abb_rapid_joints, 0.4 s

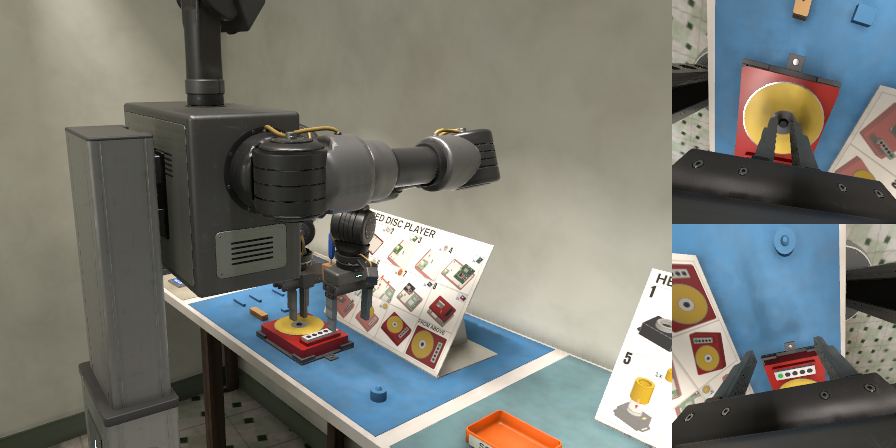R joints 90 -2 -109 120 -70 -11 114, 341 -9 112, 0 6 -100, -100 -9 0, 80. L joints 85 21 -120 133 -69 -25 114, 323 177 62, 0 0 -100, 100 9 0, 19. Torso joints 793. Base. Camera -322 -976 622, 53 81 -25, 84 -54 1
T_ROB_R: MoveAbsJ [90.4,-1.8,-109.1,119.8,-70.2,-10.6,114.3], vmax, fine, tool0;
T_ROB_R: g_MoveTo 80.3;
T_ROB_L: MoveAbsJ [85.0,21.1,-120.0,133.3,-68.6,-24.8,113.9], vmax, fine, tool0;
T_ROB_L: g_MoveTo 18.8;
Set_torso [793.1];
Set_base [0.0,0.0,0.0];

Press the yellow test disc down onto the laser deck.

T_ROB_R: MoveAbsJ [90.6,-1.1,-109.1,120.3,-70.3,-10.3,114.1], vmax, fine, tool0;
T_ROB_L: MoveAbsJ [82.3,20.2,-120.4,130.2,-68.1,-26.4,112.0], vmax, fine, tool0;
Set_base [-0.1,0.0,0.0];
